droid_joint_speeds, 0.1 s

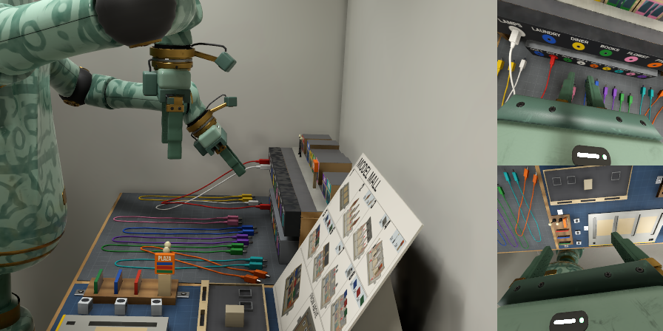R joints 114 49 -98 133 -108 105 -131, 324 -177 299, 0 0 -100, 0 -100 0, 110. L joints 35 59 -44 111 57 -68 56, 525 313 138, 64 -9 -76, -16 -99 -1, 22. Torso joints 414. Base. Camera 222 -1349 539, 19 96 -23, 98 -18 3

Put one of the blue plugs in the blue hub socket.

[0.00, 0.00, 0.00, 0.00, 0.00, 0.00, 0.00, 0.00, -0.21, -0.41, -0.16, -0.20, -0.59, 0.09, 0.14, 0.80, 0.000, 0.000, 0.000, 0.00]
